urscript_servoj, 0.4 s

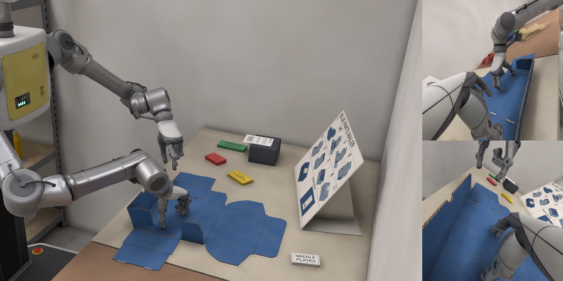R joints 45 32 -47 89 67 -61 -22, 669 -69 797, 1 0 -100, 33 94 1, 81, tips 11 1 133, 26 100 135, 7 98 134, -11 44 71. L joints 32 41 -42 123 38 -66 25, 589 94 897, 11 -13 -98, -73 67 -17, 43, tips 12 -10 131, 16 -92 132, 7 -47 80, -11 -44 72. Torso joints 716. Base. Camera 1142 -1299 1696, -25 87 -43, 95 30 5
servoj([0.7931, 0.5534, -0.8257, 1.5523, 1.1707, -1.0709, -0.3851]) # right
rq_move(55) # right
set_thumb([0.011, 0.001, 0.133]) # right
set_index([0.026, 0.100, 0.135]) # right
set_middle([0.007, 0.098, 0.134]) # right
set_ring([-0.011, 0.044, 0.071]) # right
servoj([0.5598, 0.7130, -0.7244, 2.1517, 0.6683, -1.1445, 0.4324]) # left
rq_move(149) # left
set_thumb([0.012, -0.010, 0.131]) # left
set_index([0.016, -0.092, 0.132]) # left
set_middle([0.007, -0.047, 0.080]) # left
set_ring([-0.011, -0.044, 0.072]) # left
set_torso([0.716])
set_base([0.000, 0.000, 0.0000])

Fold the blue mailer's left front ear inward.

servoj([0.7835, 0.5442, -0.8333, 1.5231, 1.1768, -1.0609, -0.4050]) # right
rq_move(53) # right
set_thumb([0.011, 0.002, 0.133]) # right
set_index([0.026, 0.100, 0.136]) # right
set_middle([0.007, 0.102, 0.136]) # right
servoj([0.3467, 0.6684, -0.7258, 2.3329, 0.2610, -1.2983, 0.6861]) # left
rq_move(148) # left
set_thumb([0.013, -0.010, 0.130]) # left
set_index([0.017, -0.092, 0.132]) # left
set_torso([0.714])
